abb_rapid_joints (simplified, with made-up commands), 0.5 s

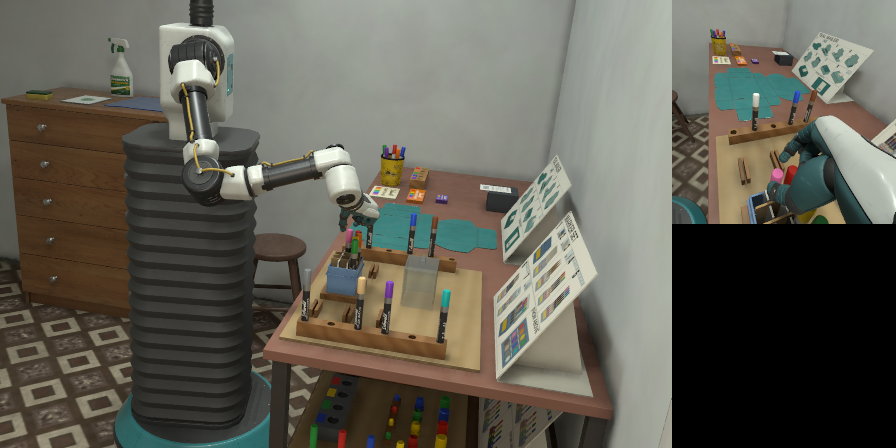R joints 12 41 96 89 -82 -25, 432 -274 183, -22 45 -87, 74 65 15, 14, tips 15 27 125, 15 68 125, 6 44 65, -10 41 57, -22 40 52. Torso joints 455. Base. Camera 411 -1879 731, -1 95 -32, 100 3 7
MoveAbsJ [12.2,40.7,96.4,88.8,-82.0,-25.0], v10, fine, tool0;
g_MoveTo 14.5;
Set_thumb [15.3,26.5,124.8];
Set_index [15.4,67.9,125.4];
Set_middle [6.2,44.1,64.6];
Set_ring [-10.2,41.4,57.2];
Set_little [-22.1,40.4,51.8];
Set_torso [454.5];
Set_base [0.0,0.0,0.0];

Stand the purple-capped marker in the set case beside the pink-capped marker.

MoveAbsJ [7.9,52.4,94.2,94.4,-66.9,-18.9], v200, fine, tool0;
g_MoveTo 15.0;
Set_thumb [15.1,25.7,124.7];
Set_index [14.6,68.1,125.2];
Set_middle [6.2,43.1,73.9];
Set_ring [-10.1,41.3,64.8];
Set_little [-21.4,40.2,58.1];
